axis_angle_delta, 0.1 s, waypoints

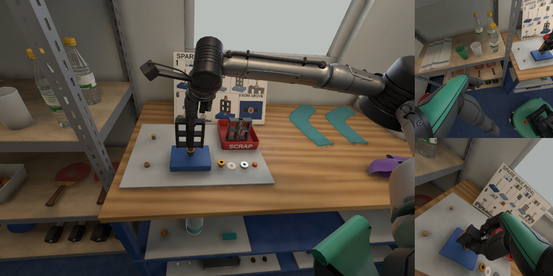R 517 -210 1009, 2 4 -100, 92 -38 0, 15, tips 15 30 124, 24 62 126, 6 57 125, -10 43 56, -22 42 51. L 401 346 1208, -31 -29 -91, -95 13 29, 96, tips 15 12 123, 21 -106 124, 4 -106 125, -13 -107 122, -28 -104 102. Base. Head -28 32. Camera 144 -42 1287, 67 -40 -63, -47 -88 7

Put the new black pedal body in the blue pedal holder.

right position: 0.0 -0.3 -0.2; rotation: 0.07 -0.39 0.92 0.3; gripper: 0.0; thumb: 0.1 1.9 -0.6; index: -0.3 -1.5 -0.5; middle: 0.0 -0.6 -0.3; ring: 0.0 0.0 0.0; little: 0.1 0.0 0.0
left position: -0.1 0.0 0.0; rotation: -0.08 -0.99 -0.06 0.1
base: 0.0 0.0 0.0
head: 0.0 0.5
